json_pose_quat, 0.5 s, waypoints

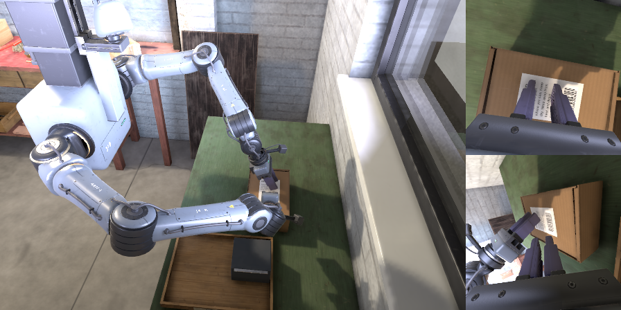R 618 -117 156, 0 82 -58, 0 -58 -82, 10. L 634 17 101, 44 -1 -90, -1 -100 0, 28. Base. Camera 586 -842 1000, -9 74 -67, 99 11 0
{"right": {"position": [0.618, -0.117, 0.156], "rotation": [0.461, -0.887, -0.001, -0.002], "gripper": 0.010}, "left": {"position": [0.634, 0.017, 0.101], "rotation": [0.002, 0.974, -0.002, 0.225], "gripper": 0.028}, "base": [0.000, 0.000, 0.000]}

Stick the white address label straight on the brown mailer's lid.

{"right": {"position": [0.619, -0.195, 0.227], "rotation": [0.460, -0.888, 0.000, -0.003], "gripper": 0.070}, "left": {"position": [0.648, -0.001, 0.100], "rotation": [0.001, 0.974, -0.002, 0.225]}}
